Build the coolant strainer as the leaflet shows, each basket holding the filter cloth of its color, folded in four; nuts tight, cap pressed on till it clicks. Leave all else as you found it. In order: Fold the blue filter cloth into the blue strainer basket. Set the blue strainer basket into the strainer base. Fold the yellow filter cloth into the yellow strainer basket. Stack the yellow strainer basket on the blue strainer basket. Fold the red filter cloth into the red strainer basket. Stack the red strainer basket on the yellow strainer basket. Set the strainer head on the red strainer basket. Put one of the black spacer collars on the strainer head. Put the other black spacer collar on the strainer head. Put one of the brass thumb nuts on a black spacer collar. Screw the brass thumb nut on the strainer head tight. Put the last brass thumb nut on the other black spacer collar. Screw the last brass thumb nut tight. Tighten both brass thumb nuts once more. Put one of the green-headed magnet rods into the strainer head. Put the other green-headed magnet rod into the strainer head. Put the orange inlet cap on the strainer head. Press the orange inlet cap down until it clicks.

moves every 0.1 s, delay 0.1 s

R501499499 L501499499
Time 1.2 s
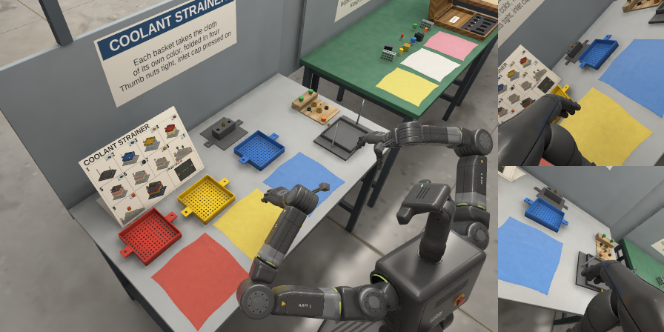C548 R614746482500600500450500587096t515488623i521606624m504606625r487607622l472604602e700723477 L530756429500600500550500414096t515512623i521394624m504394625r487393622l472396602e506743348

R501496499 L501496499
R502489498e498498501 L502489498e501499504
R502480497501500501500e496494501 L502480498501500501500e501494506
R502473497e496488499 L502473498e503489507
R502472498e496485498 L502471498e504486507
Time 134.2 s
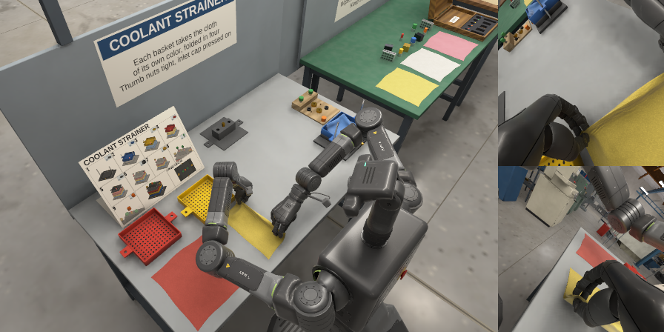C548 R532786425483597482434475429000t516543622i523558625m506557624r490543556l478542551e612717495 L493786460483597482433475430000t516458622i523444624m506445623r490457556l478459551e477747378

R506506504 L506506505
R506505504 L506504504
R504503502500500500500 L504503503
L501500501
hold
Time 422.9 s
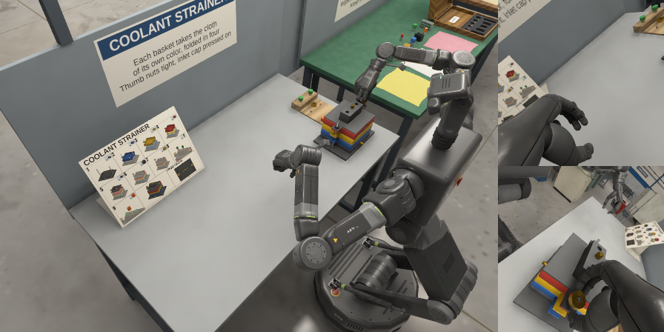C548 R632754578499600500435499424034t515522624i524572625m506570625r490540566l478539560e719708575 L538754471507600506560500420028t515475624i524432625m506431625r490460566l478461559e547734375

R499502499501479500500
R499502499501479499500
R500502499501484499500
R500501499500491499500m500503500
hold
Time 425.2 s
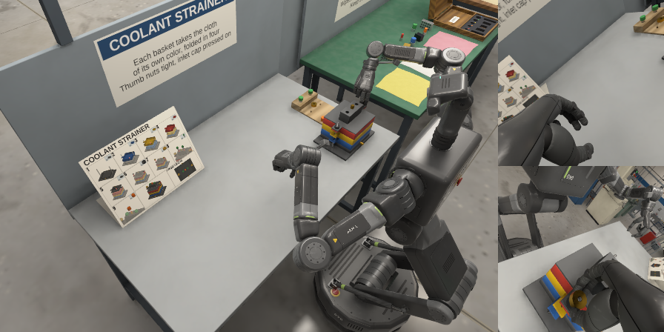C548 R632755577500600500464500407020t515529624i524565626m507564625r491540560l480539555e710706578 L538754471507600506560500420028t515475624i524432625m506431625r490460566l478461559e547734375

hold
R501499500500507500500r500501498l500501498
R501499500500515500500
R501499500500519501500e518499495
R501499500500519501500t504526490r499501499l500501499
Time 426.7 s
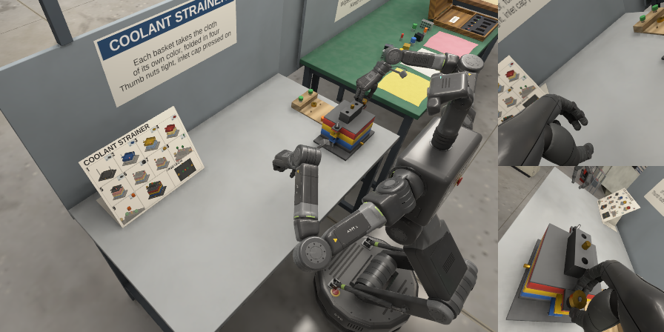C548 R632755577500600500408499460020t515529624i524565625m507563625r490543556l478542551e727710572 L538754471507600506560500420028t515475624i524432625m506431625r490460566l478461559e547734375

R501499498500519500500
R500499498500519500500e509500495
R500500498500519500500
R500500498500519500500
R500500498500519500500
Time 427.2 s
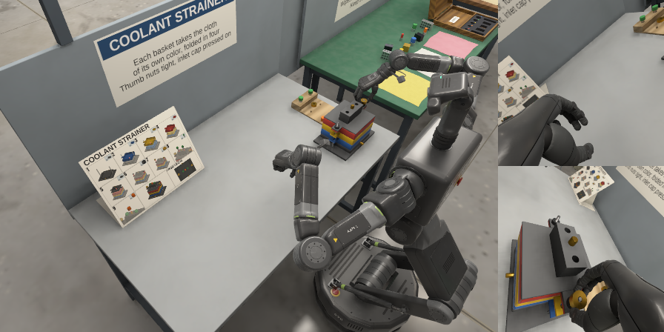C548 R632755577499600500400499492020t515528624i523564625m507563625r490543556l478542551e732711570 L538754471507600506560500420028t515475624i524432625m506431625r490460566l478461559e547734375

R500500498500519499500
R500500498500519499500
R500500498500519500500
R500500498500520500500
R500500498500520500500
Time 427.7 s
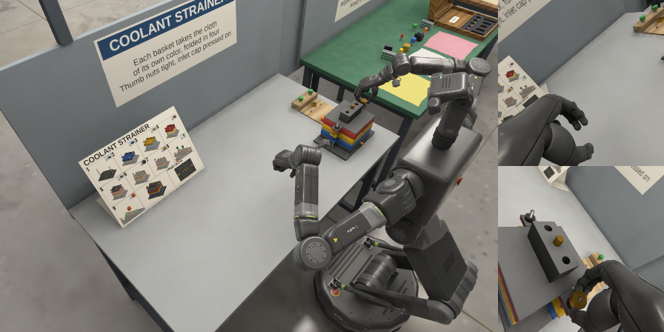C548 R632755577499600500403499524020t514528624i523564625m507563625r490543556l478542551e734712569 L538754471507600506560500420028t515475624i524432625m506431625r490460566l478461559e547734375

R499500498500519499500
R499500498500519499500e494490502
R499500498500519499500
R499500498500518500500
R499500498500512500500
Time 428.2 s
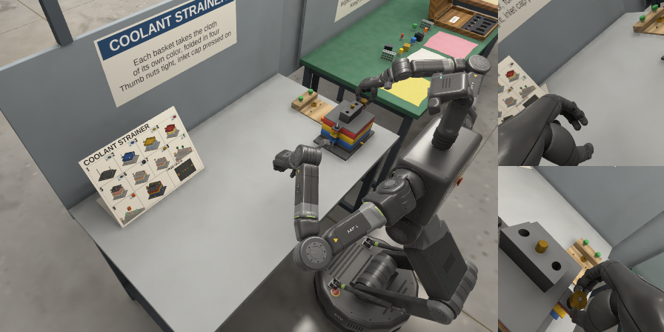C548 R633755577499600500416499555020t514528624i523564625m507563625r490543556l478542551e733709570 L538754471507600506560500420028t515475624i524432625m506431625r490460566l478461559e547734375

hold
Rt506527490m498486494
hold
hold
R499500499500507499500
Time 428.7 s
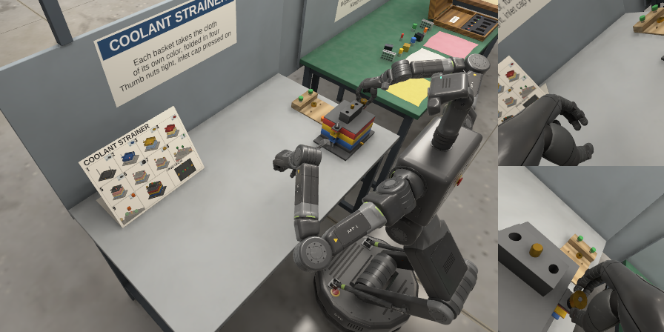C548 R633755577499600500421499561020t515528624i523564625m505563625r490543556l478542551e731708570 L538754471507600506560500420028t515475624i524432625m506431625r490460566l478461559e547734375

R499500499500514499500
R499500498500519499500
R499500498500520499500
R499500499500520499500
R499500499500519500500e482483503
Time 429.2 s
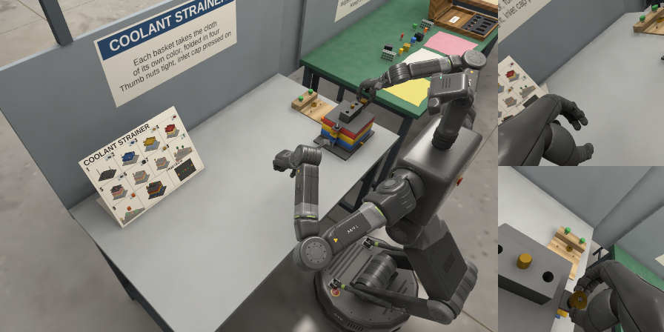C548 R633755577499600500436500577020t515528624i523565625m505563625r490543556l478542551e727705572 L538754471507600506560500420028t515475624i524432625m506431625r490460566l478461559e547734375

R499500499500519500500
R498500499500520499500
R498500499500520499500
R498500499500520499500t503527490m501488494
R499500499500519500500
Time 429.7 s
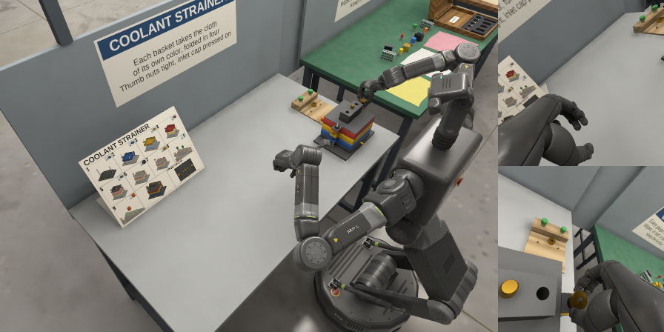C548 R633755577499600500468500595020t515528624i523565625m505563625r490543556l478542551e718698573 L538754471507600506560500420028t515475624i524432625m506431625r490460566l478461559e547734375

R498500499500519499500
R498500499500519499500
R498500500500520499500
R499500500500520500500e477488499
R499500500500520500500
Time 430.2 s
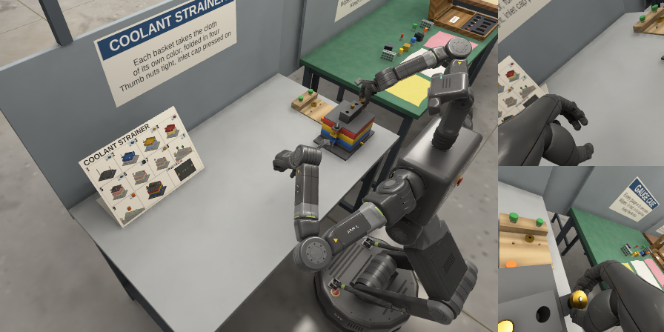C548 R633755577499600500501500600020t514529624i523564625m507564625r490543556l478542551e708693574 L538754471507600506560500420028t515475624i524432625m506431625r490460566l478461559e547734375

R498500500499520499500
R498500500499520499500
R498500500500519499500
R499500500500519500500
R499500501500520500500
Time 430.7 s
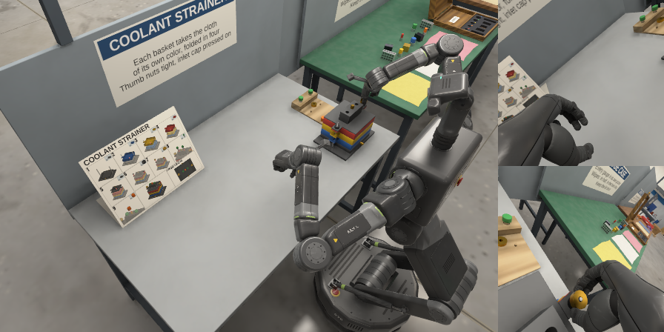C548 R632755577500600500534500594020t514529624i523564625m507564625r490543556l478542551e698689574 L538754471507600506560500420028t515475624i524432625m506431625r490460566l478461559e547734375

R499500501500520500500
R498500501500520499500t506527490m499486494e482495498
R498500501499519499500
R499500501499520500500
R499500501500520500500
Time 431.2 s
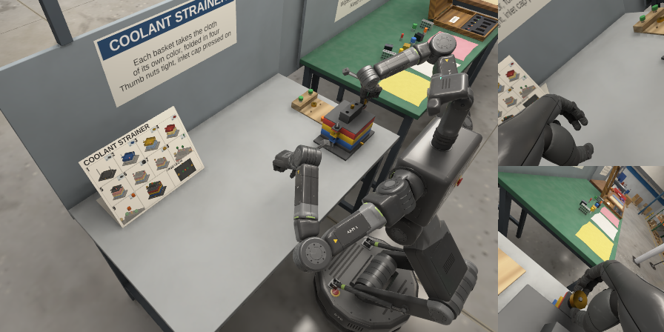C548 R632755577500600500563500577020t514529624i523564625m506563625r490543556l478542551e690688574 L538754471507600506560500420028t515475624i524432625m506431625r490460566l478461559e546734375

R499500501500520500500
R499500501500518499500e487495497
R499500502499512500500
hold
hold
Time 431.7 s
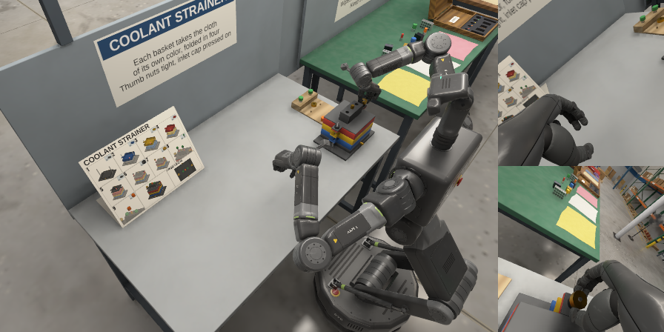C548 R632755577500600500582500557020t515529624i523564625m506563625r490543556l478542551e685686573 L538754471507600506560500420028t515475624i524432625m506431625r490460566l478461559e547734375

hold
Rt504521494i499490497m499490496
Rt501507498i500497499m500496499
Rt500499500i500501500m500501500
Rt500499500i500501500
R499500501t500499500i500502500m500502500
Rt501498500i500502500m500502500
Ri500503500m500502500
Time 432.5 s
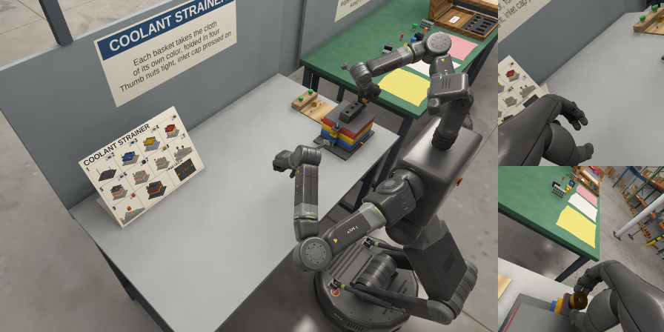C548 R632755577499600500582501557025t514526624i524566625m506565625r490543556l478542551e685687573 L538754471507600506560500420028t515475624i524432625m506431625r490460566l478461559e547734375

Ri500501500
R501499500500499500500m500501499
R501498500500492500500
R501497500500485500500
R501496500500480500500
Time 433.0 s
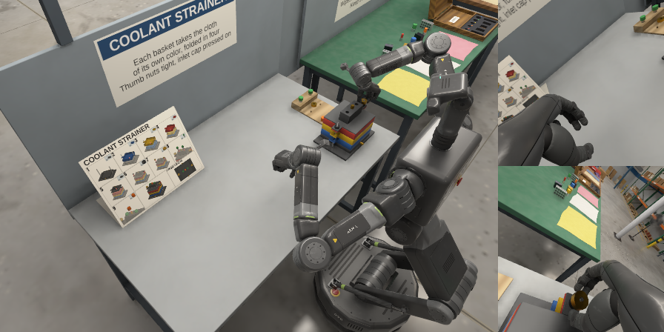C548 R632755577499600500580501560028t515524624i524568625m506568625r490543556l478542551e686687573 L538754471507600506560500420028t515475624i524432625m506431625r490460566l478461559e547734375

R501496500500479500500e511496498
R501497500500479500500
R501497500500479500500
R501498499500479500500m500499501
R500498500501479500500
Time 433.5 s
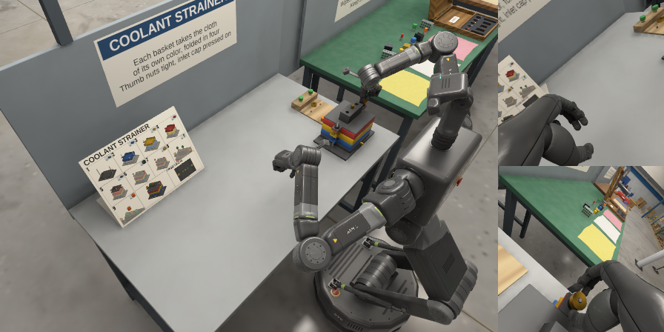C548 R632754577500600500555501584029t515524624i524568625m506568625r490543556l478542551e692686573 L538754471507600506560500420028t515475624i524432625m506431625r490460566l478461559e547734375

R500499500501479500500m500500501r500499502l500499501
R501499500500479500500m500501500
R501499500500480500500r500500503l501498503
R501499500500480500500r500500503l501498503e521504500
R501500500500479500500r500499503l501499505
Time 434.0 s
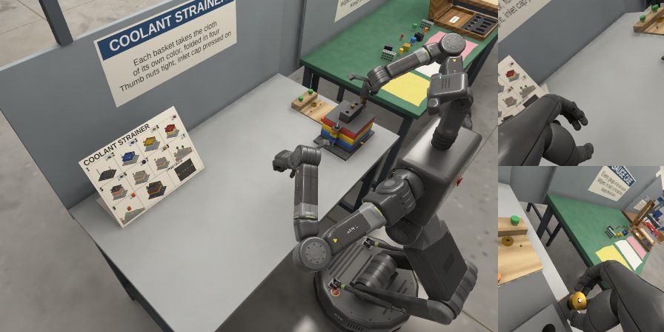C548 R632753577500600500521500598029t515524624i524568625m506569626r490542558l478540552e700688574 L538754471507600506560500420028t515475624i524432625m506431625r490460566l478461559e547734375

R501500500500479500500i500501500r500497504
R501500500500479500500r500498504l500500503
R501499500500479501500
R501499500500480501500r500500502l500500502
R501499500500480500500r500500502
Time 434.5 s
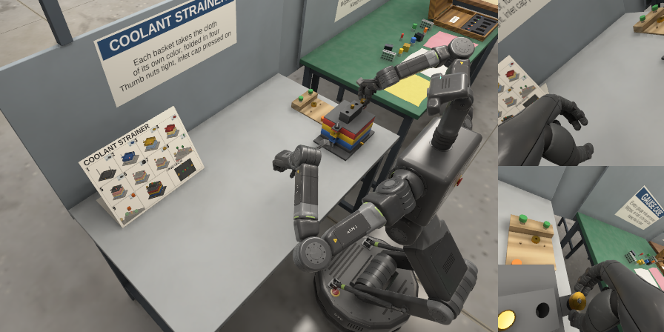C548 R632753577500600500485500599029t515524624i524569625m506569625r490539563l479539558e711693573 L538754471507600506560500420028t515475624i524432625m506431625r490460566l478461559e547734375

R501499500500479500500e522512497
R500499500500479500500r500501501
R501500500500479500500r500501501e522522499
R501500501500480500500
R501500501500479500500
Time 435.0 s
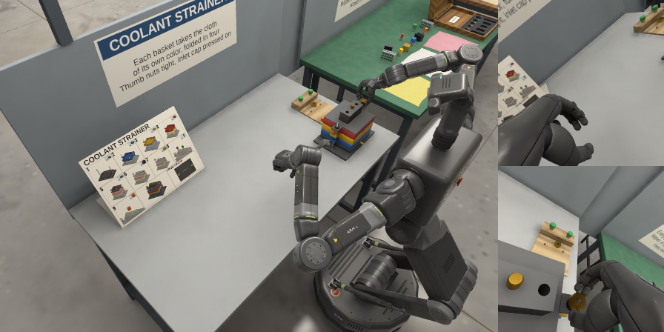C548 R632753577500600500452500588030t515524624i524569625m506569625r490540565l479539559e722700573 L538754471507600506560500420028t515475624i524432625m506431625r490460566l478461559e547734375

R500499501500479500500
R500500500500479500500
R500499500500480500500
R500499500500480500500
R500499500500479500500
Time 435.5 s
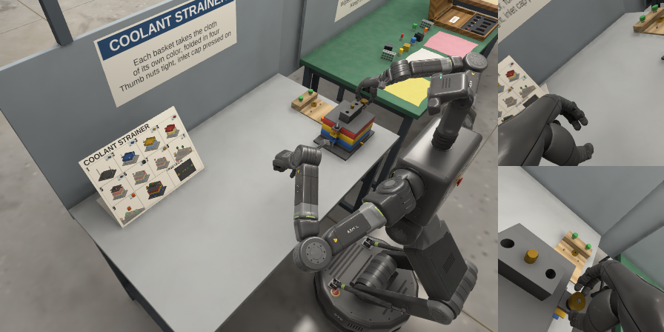C548 R632753577500600500424500565030t515524624i524569625m506569625r490540566l479539559e730708571 L538754471507600506560500420028t515475624i524432625m506431625r490460566l478461559e547734375

R501500500500479500500
R501500501500479500500
R500500500500479500500
R500499500500479500500
R500499500500479500500
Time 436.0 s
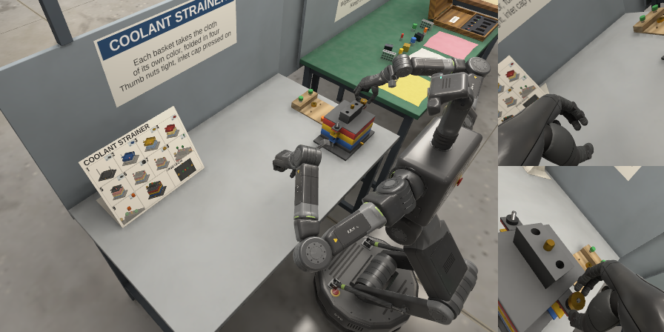C548 R632753577500600500406500535030t515524624i524569625m506569625r490540566l479539559e733712569 L538754471507600506560500420028t515475624i524432625m506431625r490460566l478461559e547734375

R500500500500479500500e499499500
R500500501500479500500
R500499501500479500500
R500499500500479500500
R500499500500479500500
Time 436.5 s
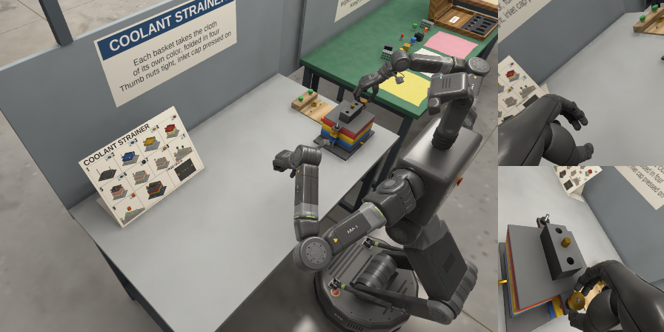C548 R632753577500600500400500499030t515524624i524569625m506569625r490540566l479539559e733712570 L538754471507600506560500420028t515475624i524432625m506431625r490460566l478461559e547734375

R500500500500479500500
R500500500500479500500
R500500500500479500500e490493504
R500499500500479500500
R500499500500479500500
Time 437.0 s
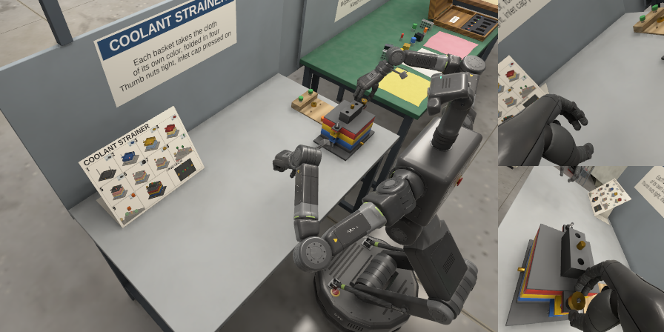C548 R632754577500600500407500464030t515524624i524569625m506569626r490540566l479539559e729711572 L538754471507600506560500420028t515475624i524432625m506431625r490460566l478461559e547734375

R500499500500479500500
R500499500500479500500
R500499500500479500500
R500500500500479500500
R500500500500479500500
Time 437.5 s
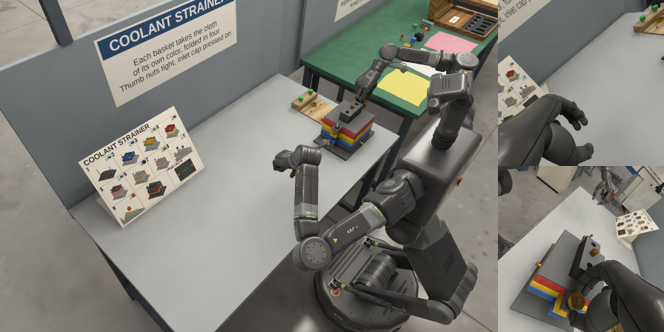C548 R632753577500600500425500434030t515524624i524569625m506569626r490540566l479539559e722708575 L538754471507600506560500420028t515475624i524432625m506431625r490460566l478461559e546734375

R500500500500480500500
R500499500500479500500e482492504
R500501500500479500500
R500502500500480500500t500502500i500498500m500498500
R500504500500488499500t500503500m500498499
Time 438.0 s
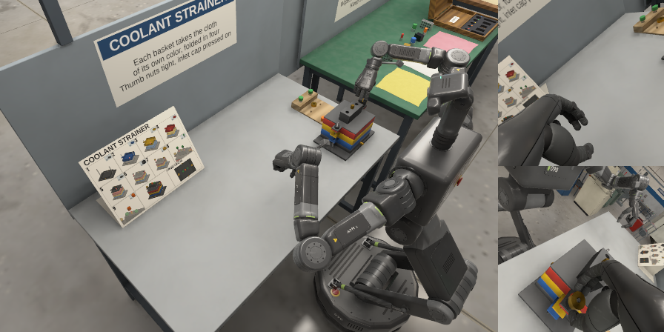C548 R632753577499600500454499411030t515524624i524569625m506569625r490540566l479539559e713706577 L538754471507600506560500420028t515475624i524432625m506431625r490460566l478461559e547734375

R500503500t501512498i499494499m500494498r500500498l500500498
R501502500501499500500t502522494i499490497m500489496r500500497
R501501499t501514496i499493498m500493498l501500497
Rt501514496i499493498m500493498r500500497
Rt501516495i499492498m500492497r500500497l501501498
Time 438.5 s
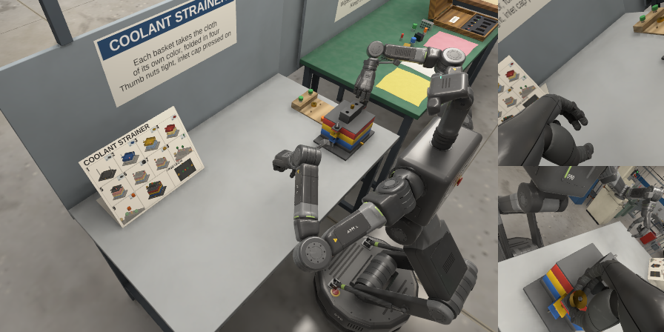C548 R632755577499600500464500407022t516529624i524566625m506565624r490540563l479539557e710706578 L538754471507600506560500420028t515475624i524432625m506431625r490460566l478461559e547734375

Rt502525492i499488497m499488496l500501498
Rt502526491r500500497l500500498
Ri498487497m499487496l500500498
Rt502526490r500500497l500501498
hold
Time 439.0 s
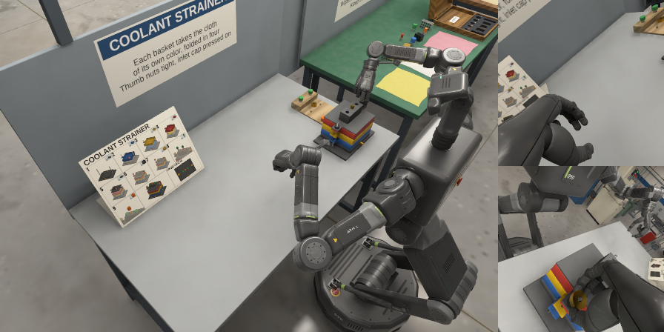C548 R632755577499600500464500407021t516529624i524565625m506564625r491540559l479540554e710706578 L538754471507600506560500420028t515475624i524432625m506431625r490460566l478461559e547734375

hold
R500501500500508500500m500488495r499501499l500501498
R500501500500516500500
R501500500500521500500
R501501500500521500500i498488496r500501499
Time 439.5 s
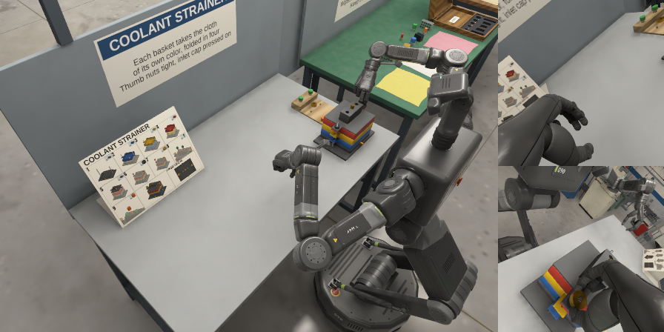C548 R632755577499600500452500412021t515529624i524565625m506564625r490541557l478542551e712707577 L538754471507600506560500420028t515475624i524432625m506431625r490460566l478461559e547734375

R500501500500521500500
R500501500500521500500
R500500500500521500500r500502499e516500494
R500500500500521500500
R500501500500521500500
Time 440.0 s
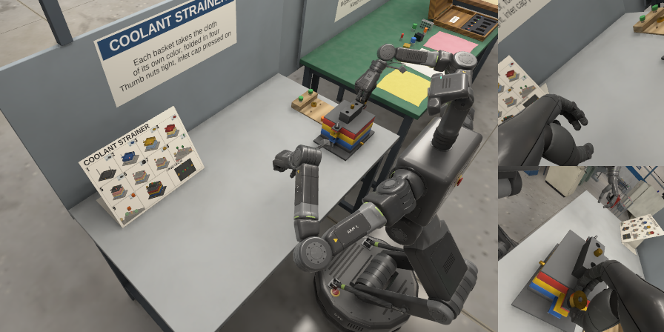C548 R632755577500600500425500434021t515529624i523565625m506565625r490543556l478542551e721709575 L538754471507600506560500420028t515475624i524432625m506431625r490460566l478461559e547734375

R500501500500521500500
R500500500500520500500
R500500500500520500500
R500501500500521500500
R500501500500521500500
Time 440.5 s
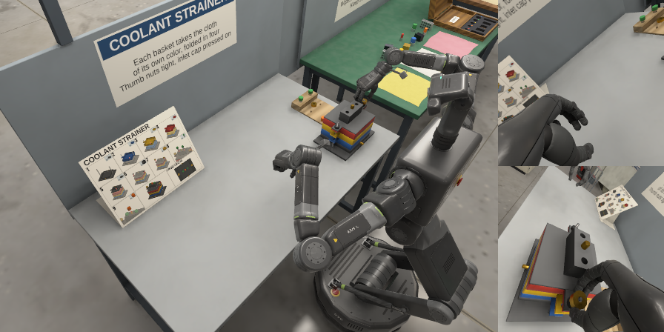C548 R632755577500600500407500463021t515529624i523565625m506565625r490543556l478542551e728710572 L538754471507600506560500420028t515475624i524432625m506431625r490460566l478461559e547734375

R499501500500521500500
R499501500500520500500
R499500500500520500500
R499500500500519500500
R499500500500513500500
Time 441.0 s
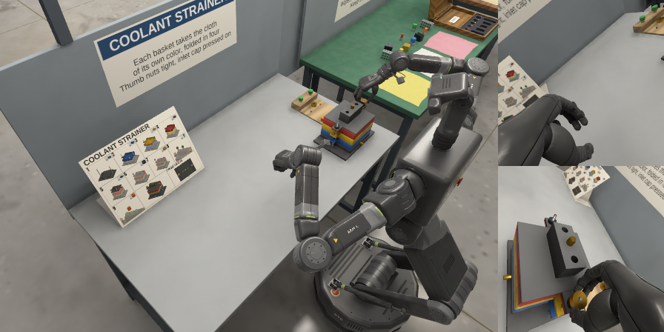C548 R632755577499600500400499498021t515529624i523564625m506564625r490543556l478542551e733712570 L538754471507600506560500420028t515475624i524432625m506431625r490460566l478461559e547734375

hold
hold
hold
R499500500500508500500
R499501500500516500500e502496498
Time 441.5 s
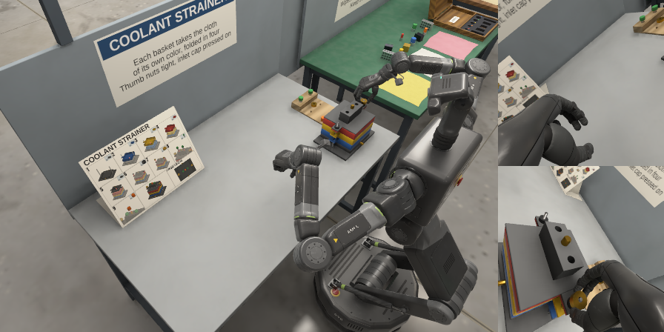C548 R632755577499600500400499506021t515529624i523564625m506564625r490543556l478542551e734713569 L538754471507600506560500420028t515475624i524432625m506431625r490460566l478461559e547734375

R499500500500520500500
R499500500500520499500
R499501500500520499500
R499501500500521500500
R500500500500521500500
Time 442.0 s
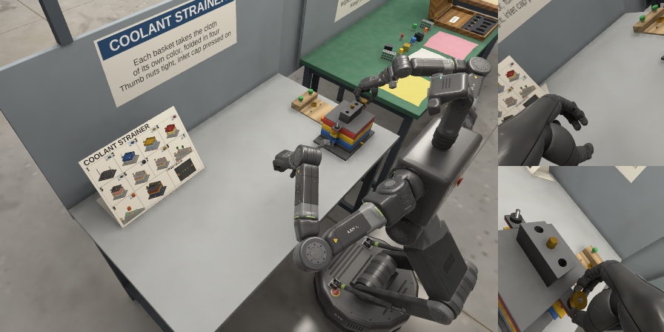C548 R632755577500600500408499539021t514529624i523564625m506564625r490543556l478542551e734711569 L538754471507600506560500420028t515475624i524432625m506431625r490460566l478461559e546734375

R499500500500520500500
R499501500500520499500
R499500500500520500500
R499500500499521500500
R499501500499521500500
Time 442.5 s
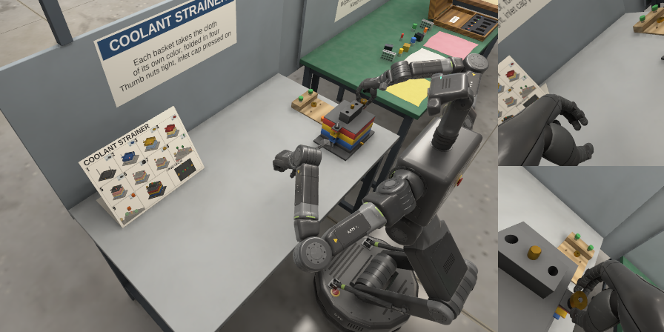C548 R632755577499600500426499568021t514529624i523564625m506565625r490543556l478542551e730708571 L538754471507600506560500420028t515475624i524432625m506431625r490460566l478461559e546734375

R499501500500521499500e483483505
R500500500500520499500
R499500500500520499500
R499501500500520500500
R500500500500520500500
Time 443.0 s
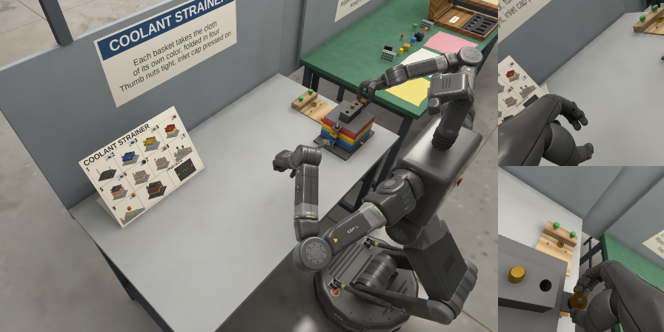C548 R632755577500600500454500589021t514529624i523564625m506565625r490543556l478542551e722702573 L538754471507600506560500420028t515475624i524432625m506431625r490460566l478461559e547734375

R500500501500519500500
R499501501500513500500
Rt505526490m500487494
hold
R500500501
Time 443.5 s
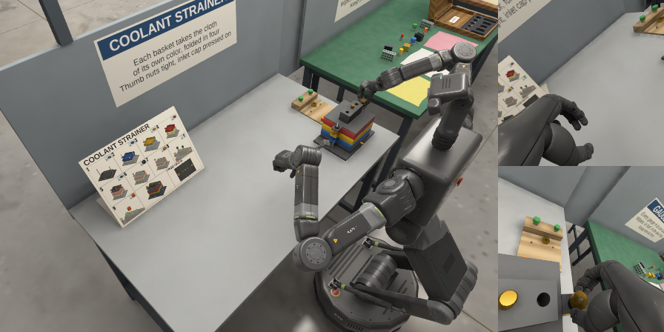C548 R632755577499600501475499597021t514529624i523564625m506565625r490543556l478542551e715698574 L538754471507600506560500420028t515475624i524432625m506431625r490460566l478461559e547734375

hold
R499500500499504499500e495494500
R499500500499512500500
R499500500500518500500
R499500500500520500500
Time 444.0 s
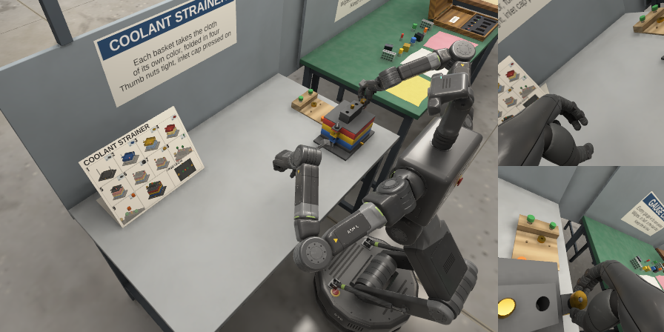C548 R632755577499600500484500599021t514529624i523564625m507565625r490543556l478542551e713696574 L538754471507600506560500420028t515475624i524432625m506431625r490460566l478461559e547734375

R499500500500520500500
R499500500499520500500e477489499
R499500500499520500500
R499500500500520500500t506526491
R499500500500521500500
